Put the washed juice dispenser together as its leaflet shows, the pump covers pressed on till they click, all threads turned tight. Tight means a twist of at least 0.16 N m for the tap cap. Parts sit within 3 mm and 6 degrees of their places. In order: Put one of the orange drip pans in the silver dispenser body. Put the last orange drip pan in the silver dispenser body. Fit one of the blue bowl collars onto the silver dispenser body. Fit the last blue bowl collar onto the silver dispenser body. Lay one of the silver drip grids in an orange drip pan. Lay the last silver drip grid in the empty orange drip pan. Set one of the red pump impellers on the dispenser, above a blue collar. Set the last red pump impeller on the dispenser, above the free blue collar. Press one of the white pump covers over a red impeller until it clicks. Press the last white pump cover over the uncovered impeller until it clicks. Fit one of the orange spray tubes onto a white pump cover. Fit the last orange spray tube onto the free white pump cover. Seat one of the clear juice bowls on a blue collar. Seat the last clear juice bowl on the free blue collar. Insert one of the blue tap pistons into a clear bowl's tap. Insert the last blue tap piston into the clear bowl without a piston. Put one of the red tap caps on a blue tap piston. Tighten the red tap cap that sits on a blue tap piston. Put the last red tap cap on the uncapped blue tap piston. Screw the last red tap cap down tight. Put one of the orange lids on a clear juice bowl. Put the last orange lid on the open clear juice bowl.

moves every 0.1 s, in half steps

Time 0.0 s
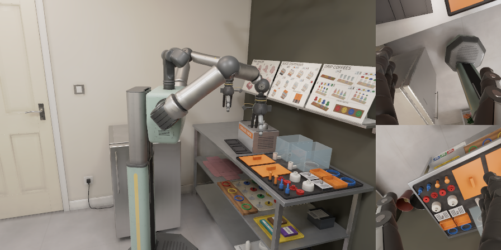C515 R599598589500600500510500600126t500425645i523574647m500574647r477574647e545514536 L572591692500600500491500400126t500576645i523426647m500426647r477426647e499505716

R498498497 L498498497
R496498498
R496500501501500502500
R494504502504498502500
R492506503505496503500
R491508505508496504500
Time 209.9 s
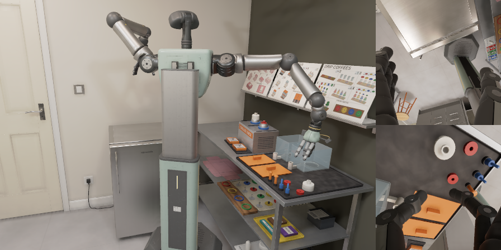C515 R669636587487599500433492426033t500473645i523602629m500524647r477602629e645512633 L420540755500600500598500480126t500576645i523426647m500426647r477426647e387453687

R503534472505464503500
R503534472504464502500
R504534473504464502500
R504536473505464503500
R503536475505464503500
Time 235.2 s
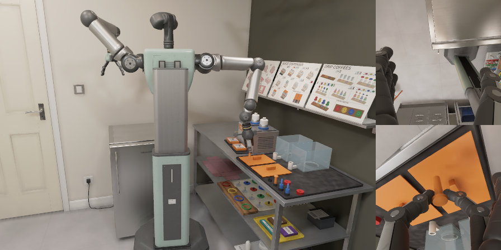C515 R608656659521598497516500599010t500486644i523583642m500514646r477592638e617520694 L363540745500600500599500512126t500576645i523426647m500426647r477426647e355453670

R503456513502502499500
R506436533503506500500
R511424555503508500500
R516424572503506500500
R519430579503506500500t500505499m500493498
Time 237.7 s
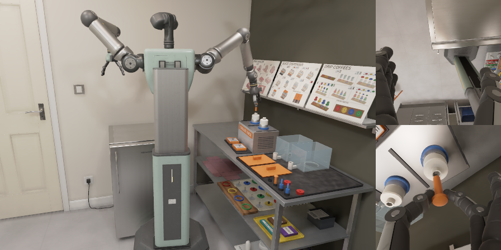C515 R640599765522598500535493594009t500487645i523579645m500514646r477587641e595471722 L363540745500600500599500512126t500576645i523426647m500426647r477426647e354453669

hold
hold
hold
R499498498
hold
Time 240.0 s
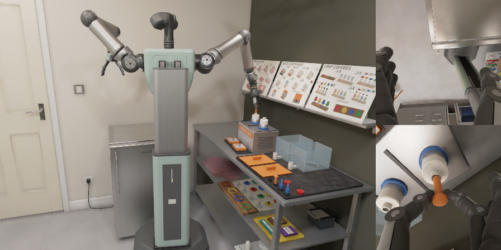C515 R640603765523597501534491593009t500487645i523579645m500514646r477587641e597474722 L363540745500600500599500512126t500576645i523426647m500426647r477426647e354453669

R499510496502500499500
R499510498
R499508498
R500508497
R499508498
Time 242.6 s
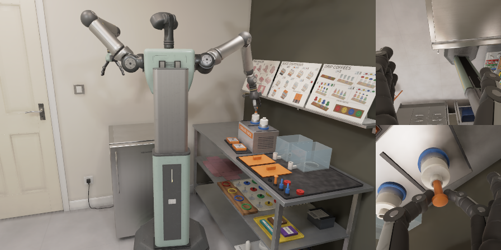C515 R640607765523597501534491593012t500485644i523578645m500515646r477587641e598477723 L363540745500600500599500512126t500576645i523426647m500426647r477426647e354453669

Rt500491500i500508496m500508500r500505497
Rt500488500i500514493m500510500r500507495
Rt500491500i500514492m500507500r500511491
Ri500516490
Ri500512491r500507495
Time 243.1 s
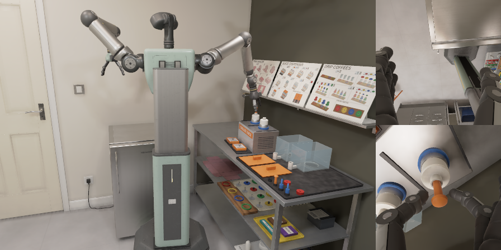C515 R640608765523597501534491593032t500475645i523592637m500524646r477593637e598477723 L363540745500600500599500512126t500576645i523426647m500426647r477426647e354453669

Ri500510493
hold
Ri500504496r500505496
Ri500502498r500505495
hold
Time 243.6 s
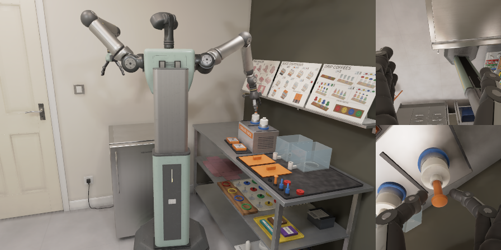C515 R640608765523597501534491593032t500474645i523602629m500525646r477600631e598477723 L363540745500600500599500512126t500576645i523426647m500426647r477426647e354453669

hold
Rr500504496
Rr500504496
R499496496r500504496
hold
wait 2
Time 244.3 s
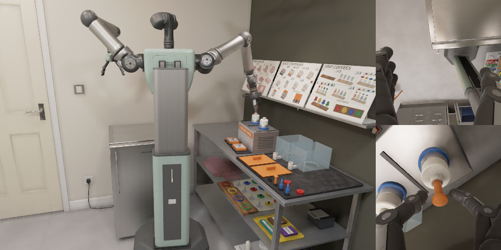C515 R640607764523597501534491593032t500474645i523602629m500525646r477598633e598477722 L363540745500600500599500512126t500576645i523426647m500426647r477426647e354453669

R499486498r500504496
R498472497
R498456497
R498452488
R495464455498502501500r500504496e489464476
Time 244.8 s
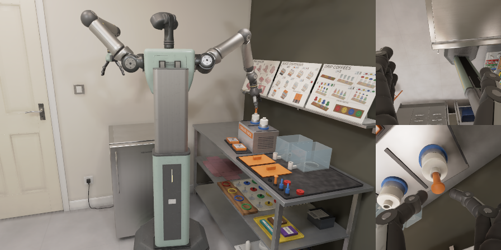C515 R640600764523597502534490593032t500474645i523602629m500525646r477598633e596471719 L363540745500600500599500512126t500576645i523426647m500426647r477426647e355453669

R489480419e491464463
R487500400e498472456
R488514392498502501500e504482456
R490520391e506488462
R489520393498502501500r500504496e504490466
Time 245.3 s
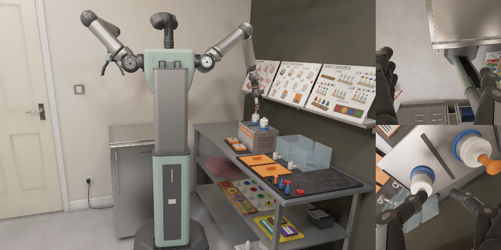C515 R638600741522597500536492593032t500474645i523602629m500525646r477598634e596464708 L363540745500600500599500512126t500576645i523426647m500426647r477426647e355453669

R487520393498504501500e504492469
R487520393e505496471
R487518393497502500500e507498474
R487518393e509502475
R488520392498502501500r500504497e510506477
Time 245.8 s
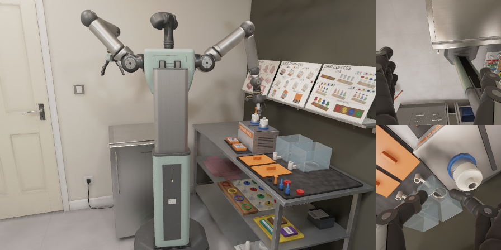C515 R635605712522598498538493592032t500474645i523602629m500525646r477597634e598463700 L363540745500600500599500512126t500576645i523426647m500426647r477426647e355453669

R488522392e513512477
R489520393500502500500e515514478
R489520393500504500500r500504496e518520478
R488524392498504501500
R488526395r500504497
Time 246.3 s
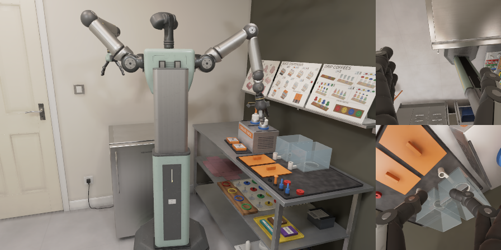C515 R632612680521598497540495591032t500474645i523602629m500525646r477599632e602468693 L363540745500600500599500512126t500576645i523426647m500426647r477426647e355453669

R491528395498502501500
R492530397
R492534394497502500500r500501499
R492536397
R493540398500502500500e536586494
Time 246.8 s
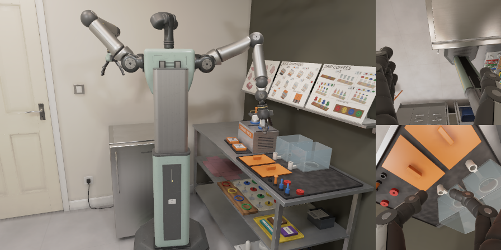C515 R630620654520598495541496591032t500474645i523602629m500525646r477603629e611483688 L363540745500600500599500512126t500576645i523426647m500426647r477426647e355453670

R493542398500504500500e537614509
R496544398497504500500e532638518
R496546401e522652511
R494548403
R494552403500502500500e497636464
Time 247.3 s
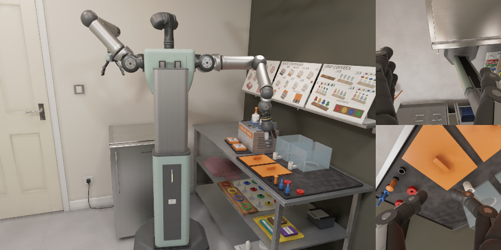C515 R628634625519598493543498590032t500474645i523602629m500525646r477602629e618520689 L363540745500600500599500512126t500576645i523426647m500426647r477426647e355453669

R495554404500504500500e488610446
R494554393497504500500e482592425
R493554401499502498500e477572419
R497550403499502498500
R498548410497502500500
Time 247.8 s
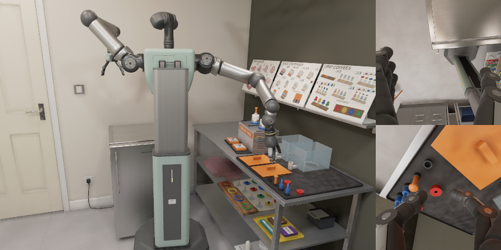C515 R627649598518598492546499589032t500474645i523602629m500525646r477602629e612544669 L363540745500600500599500512126t500576645i523426647m500426647r477426647e354453670

R496544424
R497534441
R499520463499502498500
R499508483
R499502496499500498500
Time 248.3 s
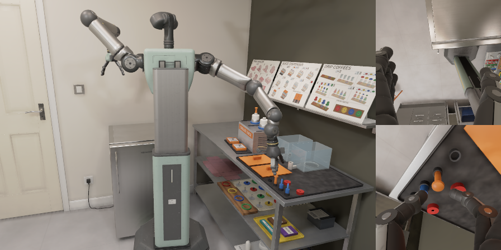C515 R627657584518598491547500588032t500474645i523602629m500525646r477602629e605552656 L363540744500600500599500512126t500576645i523426647m500426647r477426647e354453670

R501500502
hold
hold
hold
hold
R500500503
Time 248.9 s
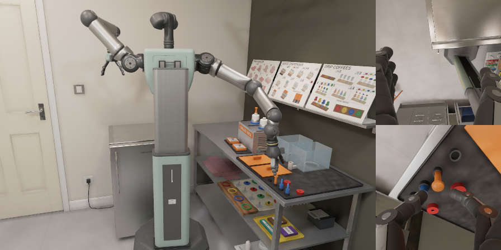C515 R627657584518598491547500589032t500474645i523602629m500525646r477602629e605552656 L363540745500600500599500512126t500576645i523426647m500426647r477426647e355453670

hold
hold
hold
R500512500
R500524497
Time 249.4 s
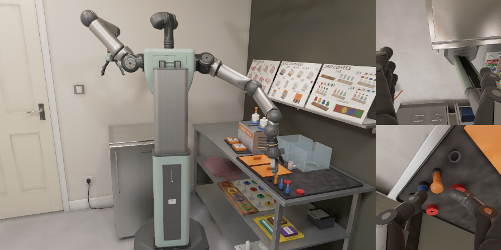C515 R627659585518598491547500589032t500474645i523602629m500525646r477602629e605553656 L363540745500600500599500512126t500576645i523426647m500426647r477426647e355453670

R502532496
R503534498
R503528498
R503520498
hold
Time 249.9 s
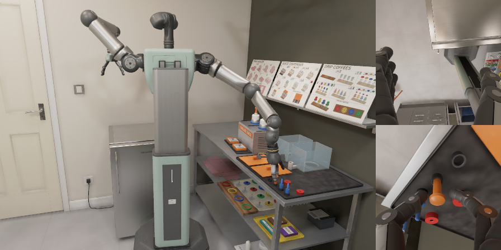C515 R628666584518598491547500589032t500474645i523602629m500525646r477602629e602556652 L363540745500600500599500512126t500576645i523426647m500426647r477426647e355453670

R500502500
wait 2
Rt500501500m500499500
Rt500504500m500496500
hold
Rt500504500m500496500
Rt500504500m500496500
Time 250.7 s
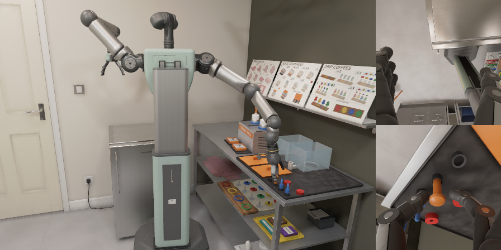C515 R628666584518598491547500589024t500478644i523602629m500520646r477602629e601557652 L363540745500600500599500512126t500576645i523426647m500426647r477426647e354453670

Rt500504500m500496500
Rt500504500m500496500
Rt500504500m500496500
Rt500504500m500496500
Rt500504500m500496500
Rt500504500m500496500
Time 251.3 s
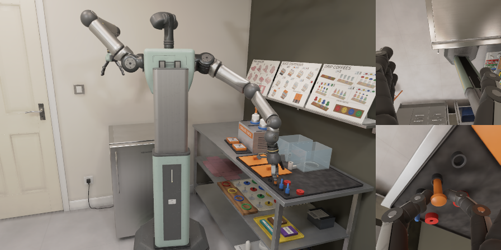C515 R628666584518598491547500589014t500483644i523602629m500515646r477602629e601557652 L363540745500600500599500512126t500576645i523426647m500426647r477426647e354453670

Rt500504500m500496500
Rt500501500m500498499
Rt500504498i500497503m500492496r500497502
Rt500508497i500494505m500486494r500494505
Rt500509496m500485493r500494505
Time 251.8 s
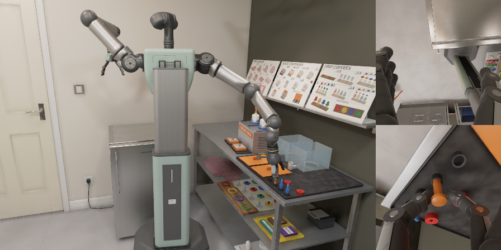C515 R629666584518598491547500589009t500485644i523601631m500513646r477600631e601557652 L363540745500600500599500512126t500576645i523426647m500426647r477426647e354453670

Rt500509496i500494505m500485494r500494505
Ri500494505r500494505
Ri500493505r500493505
Rr500493504
Ri500495503r500493504
